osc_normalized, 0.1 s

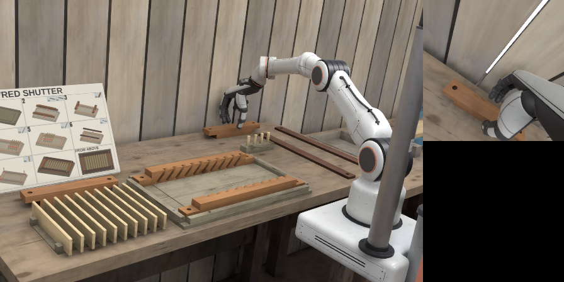R 887 -201 58, 0 0 -100, 100 -2 0, 59, tips 21 27 177, 34 106 178, 9 107 178, -14 57 94, -30 56 85. Base. Camera -683 1324 725, 70 -63 -33, -64 -76 11

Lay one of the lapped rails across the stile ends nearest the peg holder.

[0.000, -0.004, -0.042, 0.000, 0.000, 0.000, 0.14, 0.000, 0.000, 0.000, 0.000, 0.000, 0.000, 0.000, 0.000, 0.000, 0.000, 0.000, 0.000, 0.000, 0.000, 0.000, 0.000, 0.000, 0.000]
